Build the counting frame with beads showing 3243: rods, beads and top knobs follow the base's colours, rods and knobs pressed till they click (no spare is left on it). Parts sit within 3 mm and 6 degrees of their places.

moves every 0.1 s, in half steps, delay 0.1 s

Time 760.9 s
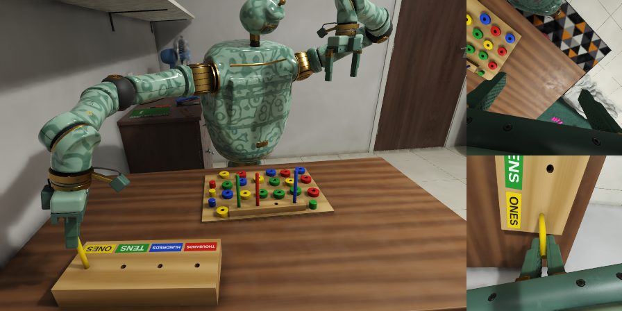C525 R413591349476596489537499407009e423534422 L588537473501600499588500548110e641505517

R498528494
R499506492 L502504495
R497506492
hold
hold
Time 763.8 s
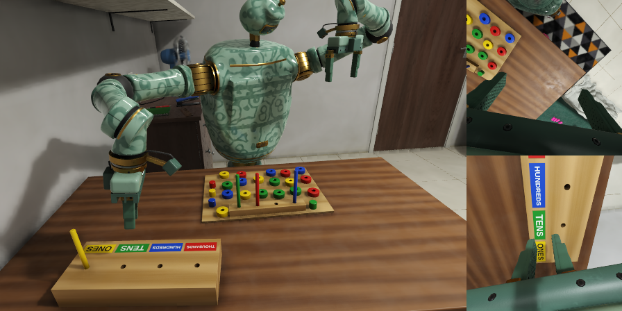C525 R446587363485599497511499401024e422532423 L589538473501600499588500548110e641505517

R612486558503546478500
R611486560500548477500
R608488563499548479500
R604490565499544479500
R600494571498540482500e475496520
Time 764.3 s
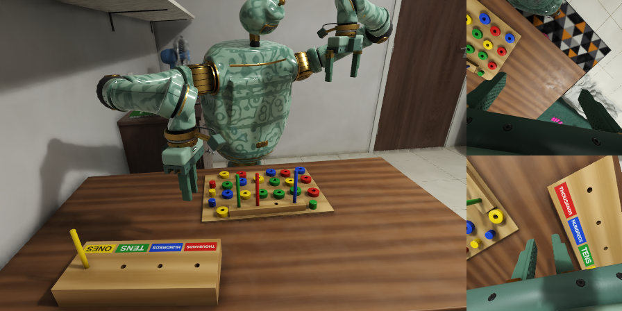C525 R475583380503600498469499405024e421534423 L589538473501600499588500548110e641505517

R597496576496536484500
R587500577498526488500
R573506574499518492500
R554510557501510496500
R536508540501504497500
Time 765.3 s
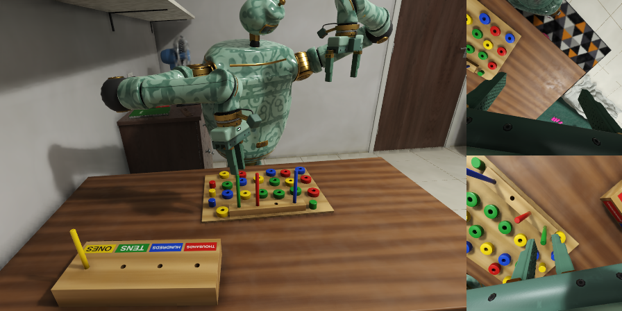C525 R498584402512599493448500414024e425534420 L589538473501600499588500548110e641505518

hold
R503502497
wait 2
R501512502
R501524504
R501538502
R501546497
R501542497
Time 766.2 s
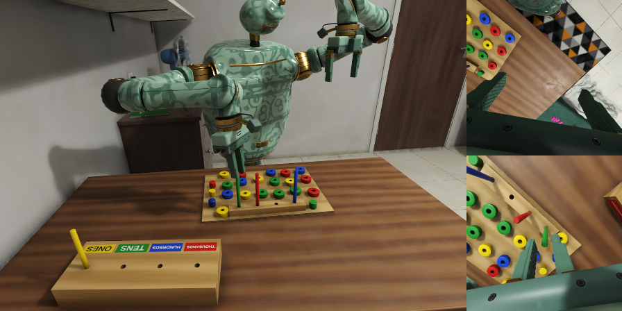C525 R498589403512599493448500414024e425537420 L589538473501600499588500548110e641505518

R503534497
R503524497
R501514497500500500476
R501508497
hold
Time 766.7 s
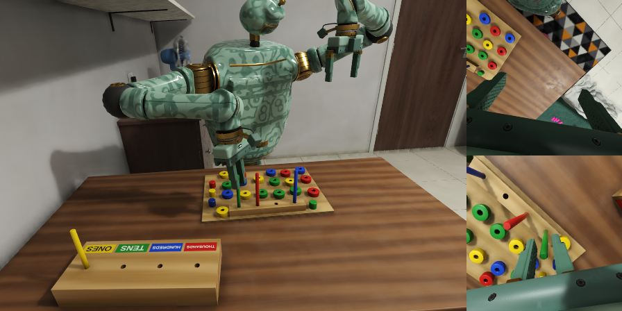C525 R498596403512599493448500414009e425539420 L589538473501600499588500548110e641505518

hold
R501500497
R501478497
R501452496
R497430492
R486422486
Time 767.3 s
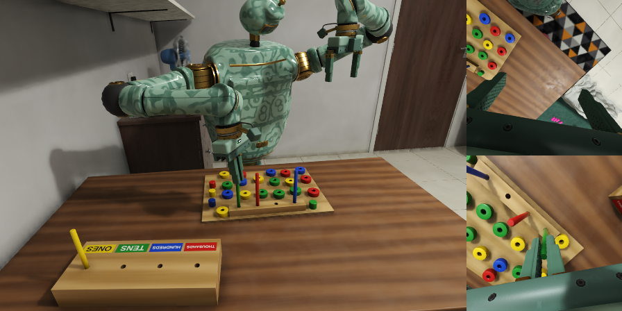C525 R498586402512599493448500414009e424536421 L589538473501600499588500548110e641505518

R459436462
R430458436500502500500
R415480422500504500500
R408494416500506500500
R408504414498508501500
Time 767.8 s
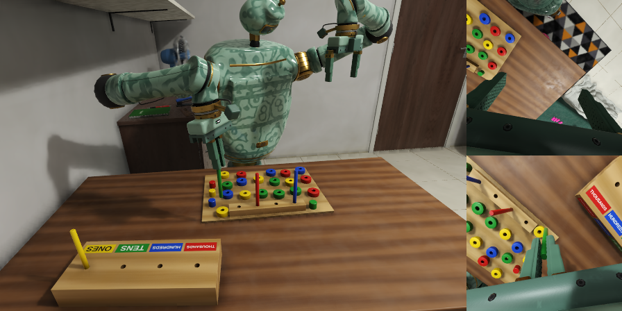C525 R482575389512599493447501415009e416533427 L589538473501600499588500548110e641505518

R406510415498508501500
R406514415498508501500
R406516415498508501500
R408520414499508503500
R408522414501508502500e492492507
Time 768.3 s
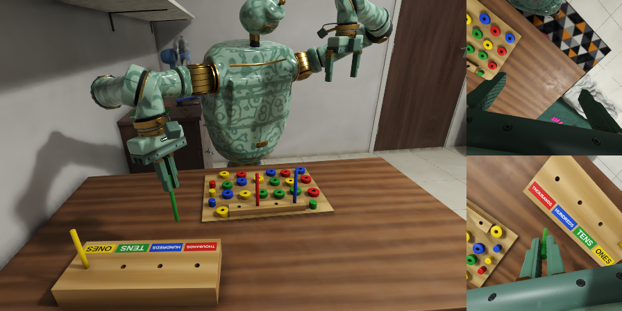C525 R453578366512599492440501420009e415534428 L589538473501600499588500548110e641505518

R413522418498506501500
R422520424498504501500
R442518444
R465514462
R483510476
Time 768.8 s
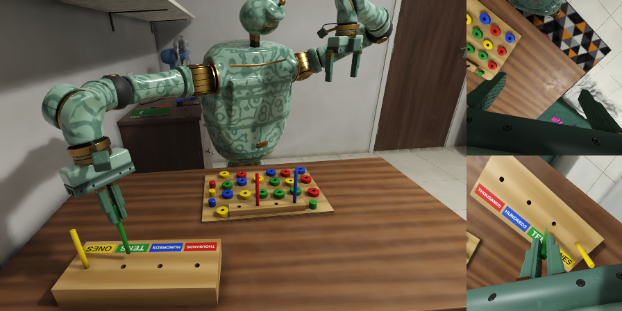C525 R434582351511599492438501422009e422533422 L589538473501600499588500548110e641505517

R493506486
hold
hold
hold
R502504493
R505504490
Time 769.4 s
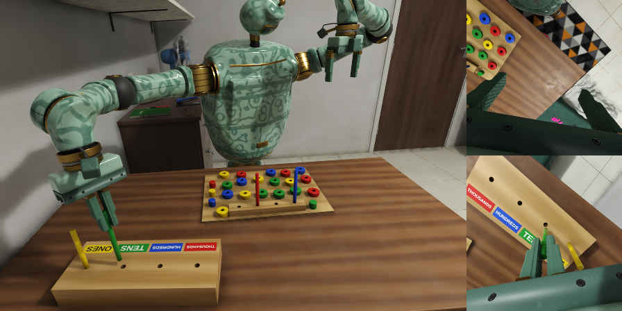C525 R434582350511599491438500422009e423533422 L589538473501600499588500548110e641506517

R508506487
R507508485
R506510487
R503512490
R500512494
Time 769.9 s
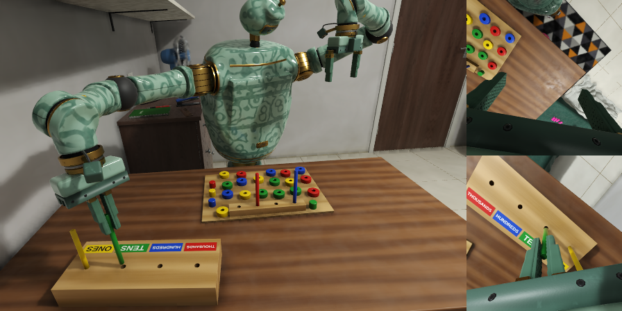C525 R435583348511599491438500422009e425534420 L589538473501600499588500548110e641506517

R500514494
R500514494
R500514494
R500514494
R500514494
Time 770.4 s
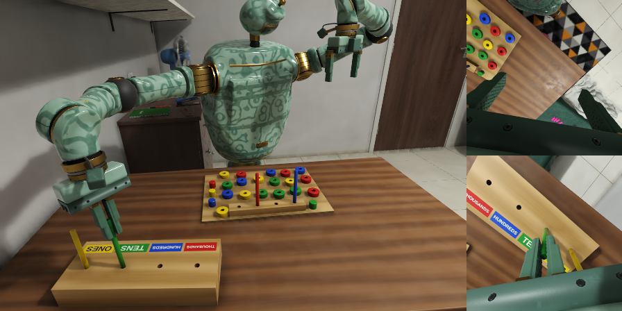C525 R435586348511599491438500422009e425535421 L589538473501600499588500548110e641506517

R500514494
R500514494
R500514494
R500516494
R500516494
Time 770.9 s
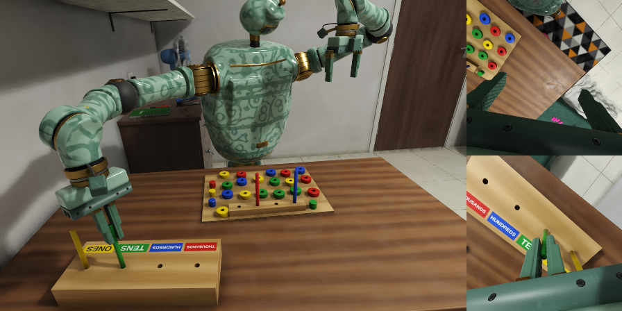C525 R435590348511599491438500422009e425536421 L589538473501600499588500548110e641506517

R500514494
R500514494
R500514494
R500520494
R499524492
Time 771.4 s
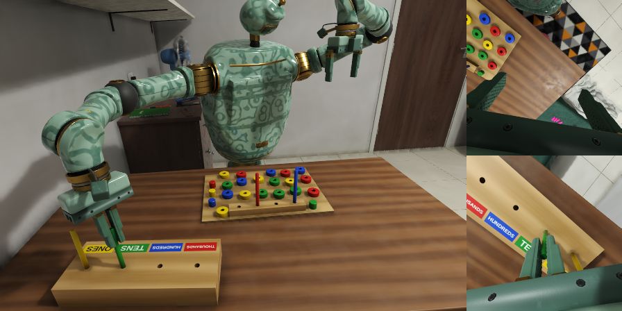C525 R435591348510599491438499422009e425537421 L589538473501600499588500548110e641505517

R499528492
R498532494
R499506490502500499500 L502504493
R499506492
hold
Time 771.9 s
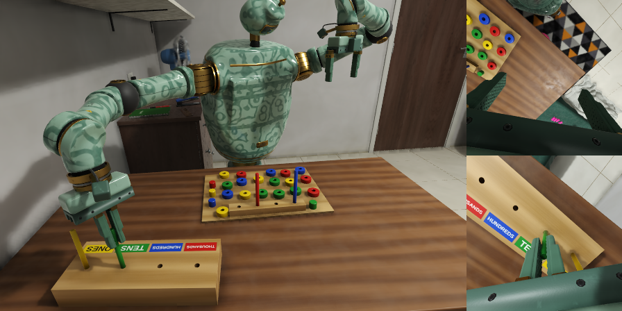C525 R435591348510599492438500422009e425537420 L589538473501600499588500548110e641506518

hold
hold
hold
R498504494
R498502494
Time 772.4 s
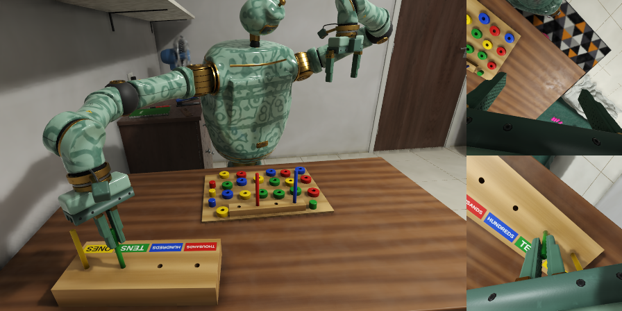C525 R435591348510599491438499422009e425537420 L589538473501600499588500548110e641506518

R498500494
hold
hold
R500502494
hold
hold
hold
R500504494500500500500
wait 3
R500504494500500500515
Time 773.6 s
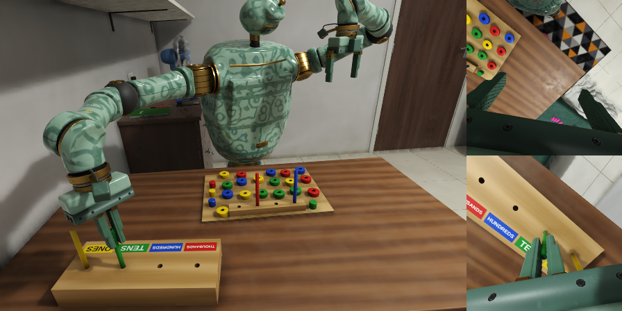C525 R435591348510599491438499422009e425537420 L589538473501600499588500548110e641506518

hold
hold
R500502494
R500496494
R500470494501500497500
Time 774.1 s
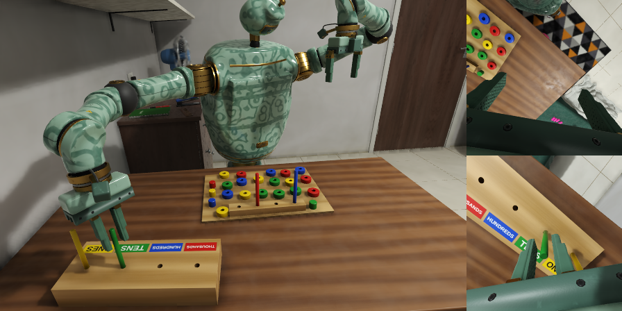C525 R435591348510599491438499422024e425537421 L589538473501600499588500548110e641506518

R500444494
R508428499
R524428508
R557446528501500502500
R590472549
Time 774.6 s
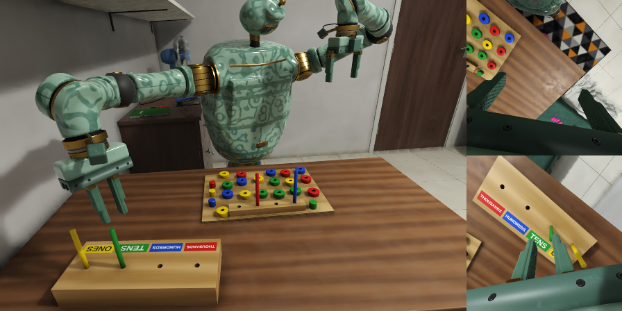C525 R442574352511599491437500422024e423531422 L589538473501600499588500548110e641506518

R608492559503500503500
R613502561505500502500
R613510561505500502500
R614514563506500504500
R617518564506500504500
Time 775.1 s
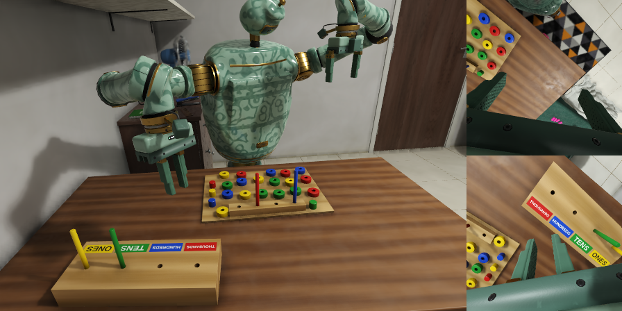C525 R472574369507600493437499422024e423532422 L589538473501600499588500548110e641506518

R617518564506500504500
R616520563506498504500e528492484
R614522563506498504500e539490480
R614522563506500504500
R616522563506500504500
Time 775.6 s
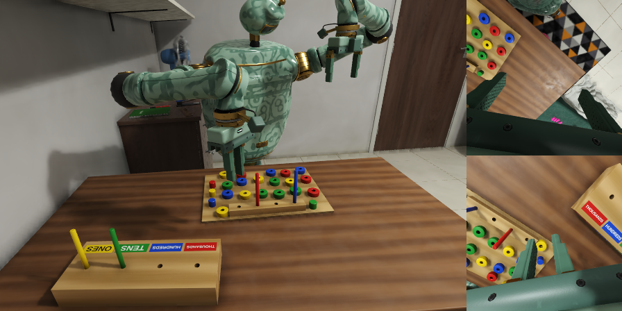C525 R506579388502600497437499422024e439531413 L589538473501600499588500548110e641506518

R616522563505500502500
R613522561505500502500
R606522558
R597518550
R573514538502500499500
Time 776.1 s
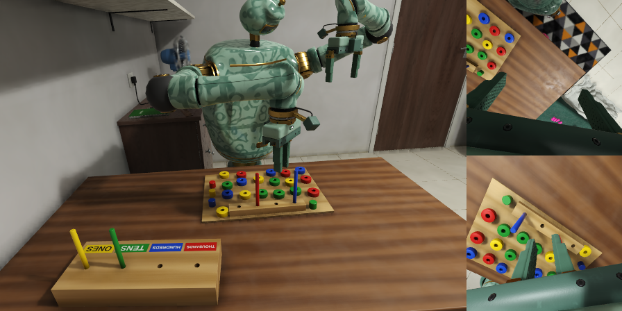C525 R533583404500600500438499422024e463534408 L589538473501600499588500548110e641506518

R549510523
R525506510
hold
hold
R502506495
